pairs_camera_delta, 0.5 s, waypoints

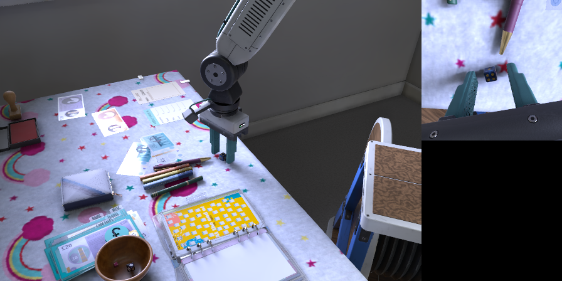R 29 30 928, 1 81 59, -69 -42 59, 40. Camera 1329, -1 -81 -58

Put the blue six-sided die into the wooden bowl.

position x=+0 y=+0 z=+0 grip=-40
